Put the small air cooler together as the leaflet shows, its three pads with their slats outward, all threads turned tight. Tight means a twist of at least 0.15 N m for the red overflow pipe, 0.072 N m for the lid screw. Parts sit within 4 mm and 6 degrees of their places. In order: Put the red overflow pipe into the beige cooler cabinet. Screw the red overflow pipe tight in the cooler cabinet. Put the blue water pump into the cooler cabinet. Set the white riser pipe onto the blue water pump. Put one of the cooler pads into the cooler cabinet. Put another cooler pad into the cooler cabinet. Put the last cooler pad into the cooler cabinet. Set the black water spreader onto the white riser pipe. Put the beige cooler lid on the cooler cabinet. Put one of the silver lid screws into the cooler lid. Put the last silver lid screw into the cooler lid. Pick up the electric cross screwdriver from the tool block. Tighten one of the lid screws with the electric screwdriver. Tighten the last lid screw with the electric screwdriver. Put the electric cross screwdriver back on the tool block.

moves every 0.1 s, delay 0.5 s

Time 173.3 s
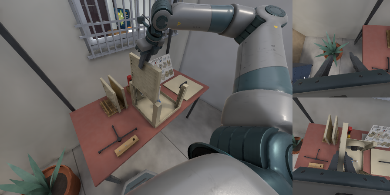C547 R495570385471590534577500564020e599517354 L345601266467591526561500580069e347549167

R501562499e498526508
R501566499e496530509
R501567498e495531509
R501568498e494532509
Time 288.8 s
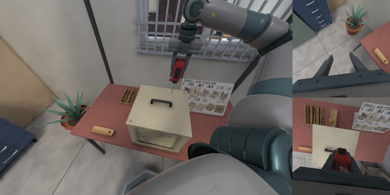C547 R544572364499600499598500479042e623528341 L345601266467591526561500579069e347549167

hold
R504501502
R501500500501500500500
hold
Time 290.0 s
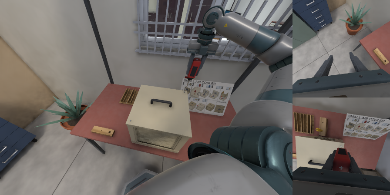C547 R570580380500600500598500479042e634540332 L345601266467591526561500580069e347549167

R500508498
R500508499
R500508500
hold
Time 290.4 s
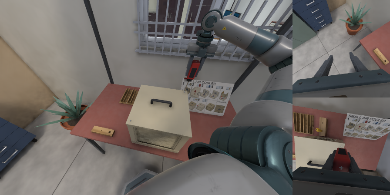C547 R570583381500600501598500479042e635541331 L345601266467591526561500580069e347549167

hold
R501506500
hold
hold
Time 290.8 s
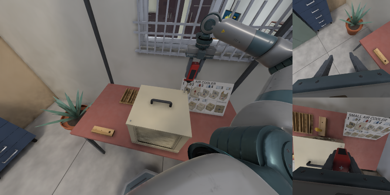C547 R570585380500600500598500479042e635541331 L345601266467591526561500580069e347549167

hold
hold
hold
hold
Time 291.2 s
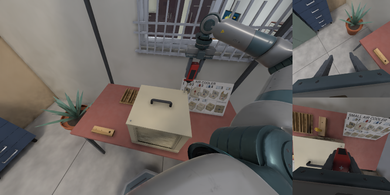C547 R570585381501600500598499479042e635541332 L345601266467591526561500580069e347549167

hold
hold
hold
hold
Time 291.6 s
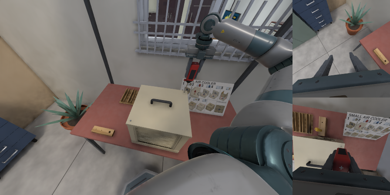C547 R570585381500600500598500479042e635541331 L345601266467591526561500580069e347549167

R501506500
hold
hold
hold
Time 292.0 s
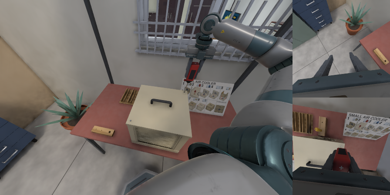C547 R570585380500600500598500479042e635541331 L345601266467591526561500580069e347549167

hold
hold
hold
hold
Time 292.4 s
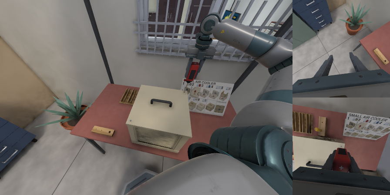C547 R570585381500600500598500479042e635541331 L345601266467591526561500580069e347549167

hold
R500506500
hold
hold
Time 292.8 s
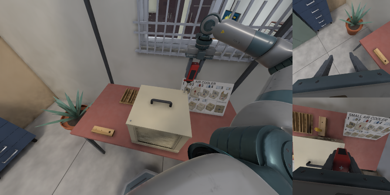C547 R570585381500600500598500479042e635542331 L345601266467591526561500580069e347549167

hold
hold
hold
hold
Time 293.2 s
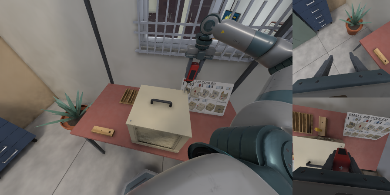C547 R570585381500600500598500479042e635542331 L345601266467591526561500580069e347549167

hold
R501506500
hold
hold
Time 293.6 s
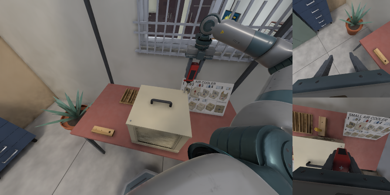C547 R570586381501600500598499479042e635541331 L345601266467591526561500580069e347549167

hold
hold
hold
hold
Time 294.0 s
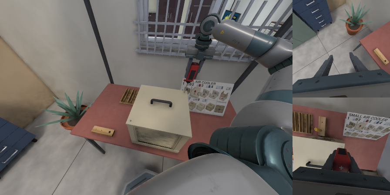C547 R570586381501600500598499479042e635541331 L345601266467591526561500580069e347549167

hold
R500506500
hold
hold
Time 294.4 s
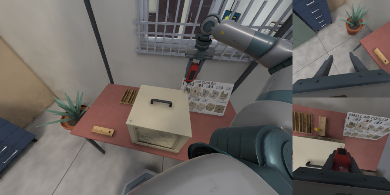C547 R570586381500600500598500479042e635542331 L345601266467591526561500580069e347549167

R501505500
hold
hold
hold
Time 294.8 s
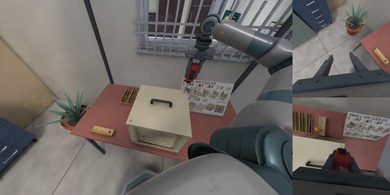C547 R570586381500600500598500480042e635542331 L345601266467591526561500580069e347549167

hold
R501506500
hold
hold
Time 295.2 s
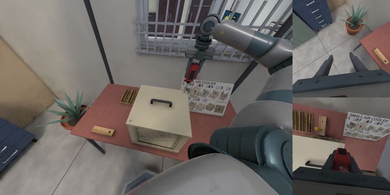C547 R570586381501600500598500481042e635542331 L345601266467591526561500580069e347549167

hold
R501505500
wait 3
R500502500
R500498500
R500494500
R500490499
R500483499
R500476499
R499468501
R496471504
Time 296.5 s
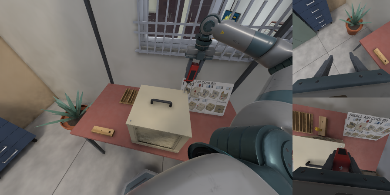C547 R570586380500600500598500480042e635542331 L345601266467591526561500580069e347549167

R490492518
R483511532
R475530546
R469540554e465493533
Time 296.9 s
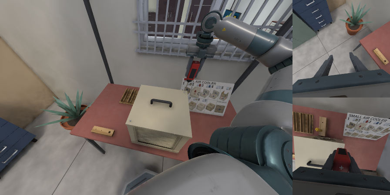C547 R570582380500600500598500479042e635541331 L345600266466591526561500579069e347549166

R466546560501499500500
R465548562501499500500
R464551562
R462554559501499500500
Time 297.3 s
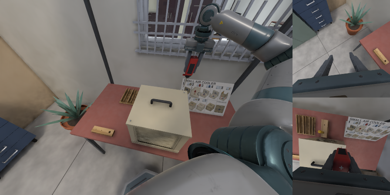C547 R567579387500600500598500479042e631538335 L345601266466591526561500580069e347549167

R460557554
R457560549e442515534
R455563542502499500500
R454566535
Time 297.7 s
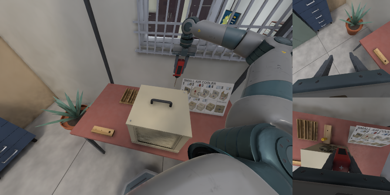C547 R556593405500600499598500479042e619536346 L345600266466591526561500580069e347549167

R455564529
R458559524501499500500
R466548518
R475536513
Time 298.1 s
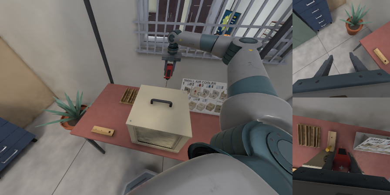C547 R544610422500600499598500480042e602540358 L345600266466591526561500580069e347549166

R485522507
hold
hold
hold
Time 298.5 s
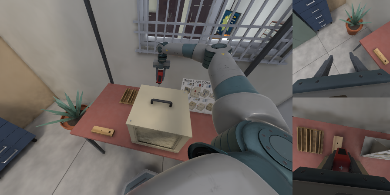C547 R530630432500600499598499481042e584548366 L346600266466591526561500580069e347549166

hold
hold
R500502499
R500504499
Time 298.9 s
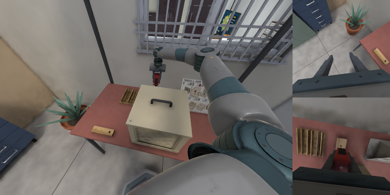C547 R525637434500600500598499481042e575553368 L346600265467591526561500580069e347549166

R500506499
R500506500501500500500
R500507499
R500507499
R501507499
R501507499
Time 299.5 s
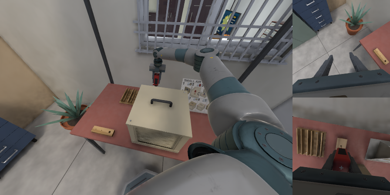C547 R525638434500600500598500481042e575553368 L346600266467591526561500580069e347549166

R500507499
R500507499
hold
hold
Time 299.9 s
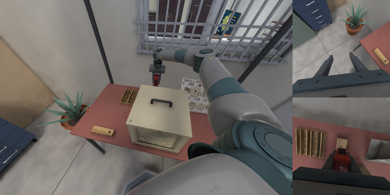C547 R524640434500600500598500481042e575554368 L346600266467591526561500580069e347549166

hold
hold
R501510499
R501521499500500501500
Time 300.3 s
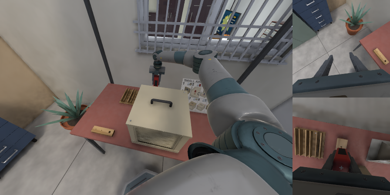C547 R524643434500600500598500481042e574556368 L346600266467591526561500580069e347549166

R501531499
R501534499
R501530499
R500523499
R500514499
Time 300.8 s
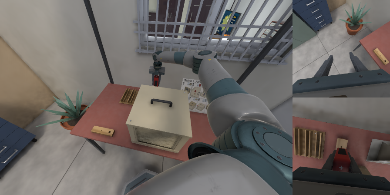C547 R524644435500600501598500481042e574556368 L346600266467591526561500580069e347549166

hold
hold
hold
hold
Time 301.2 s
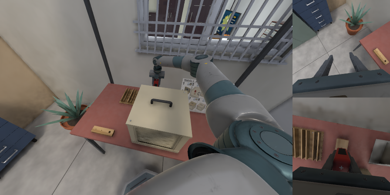C547 R525654434500600500598500481042e573562368 L346600266467591526561500580069e347549166

R501500500500500500523
hold
hold
hold
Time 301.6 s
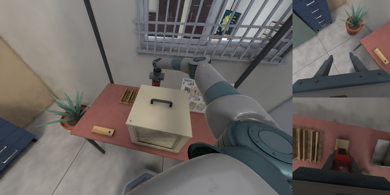C547 R525657434500600500598500481042e572564368 L346600266467591526561500580069e347549166

hold
hold
R501495499
R500486499
R500471499
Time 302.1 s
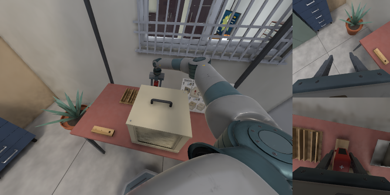C547 R525657435500600500598500481065e571564368 L346600266467591526561500580069e347549166

R500458498
R501447498e509469501
R501441498
R502439493503500501514
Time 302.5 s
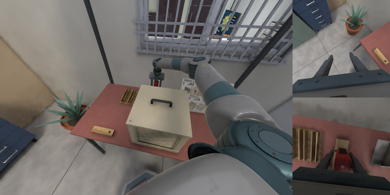C547 R525657435500600500598500481065e572564368 L346600266467591526561500580069e347549166

R503441484508500502500
R505444475514500502515
R506447469517500503500
R505455469517500503506
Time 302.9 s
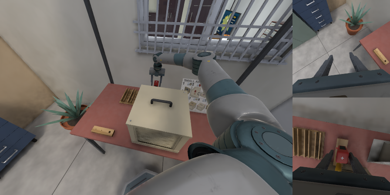C547 R525644434500600501598500481065e574558368 L346600266467591526561500580069e347549166

R504464474514500503500
R502477481509500502500
R502487489
hold
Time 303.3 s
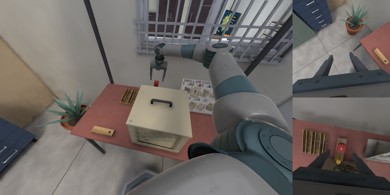C547 R526626430499599510598503482094e585547366 L346601266467591526561500580069e347549166

hold
hold
hold
hold
